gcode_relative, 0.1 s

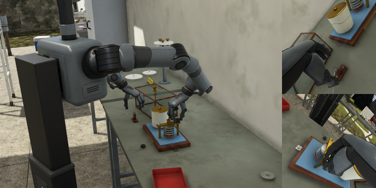R 536 -139 128, 0 0 -100, -86 51 0, 16, tips 16 28 123, 25 61 125, 6 59 124, -14 43 56. L 549 225 91, 0 -1 -100, -62 78 -1, 68, tips 17 -4 124, 27 -89 125, 6 -89 125, -16 -88 121. Base. Camera -630 -1216 837, 61 71 -34, 74 -67 -6

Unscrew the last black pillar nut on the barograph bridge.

T1 G91 G1 X0.0 Y0.0 Z0.0 A0.0 B-0.3 C11.5 S1.2
T2 G91 G1 X0.0 Y0.0 Z0.0 A0.0 B0.0 C0.0 S67.9
